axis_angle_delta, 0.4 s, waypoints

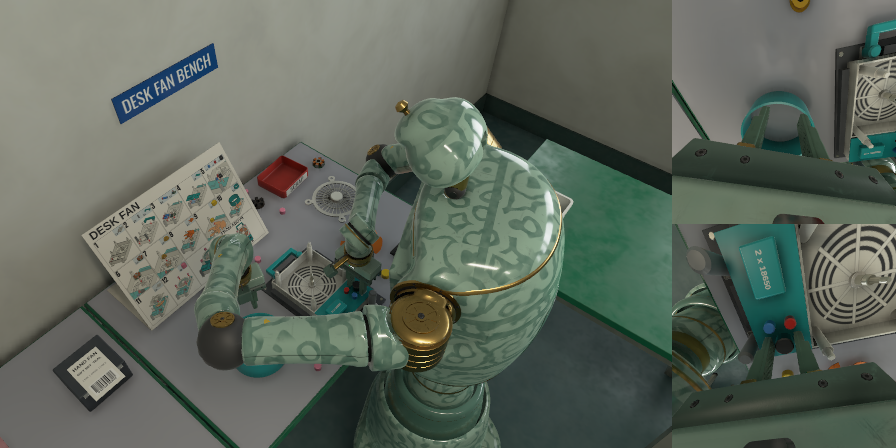R 259 -59 57, 0 0 -100, 94 -34 0, 29. L 483 124 109, 0 1 -100, -70 -72 0, 40. Base. Camera 35 716 1231, 22 -61 -76, -94 -34 0

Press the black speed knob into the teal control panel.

right position: 0.1 0.0 2.2; rotation: -0.71 -0.44 -0.55 0.7
left position: 0.0 0.0 0.1; rotation: -0.32 0.49 -0.81 0.2
base: 0.0 0.0 -0.1
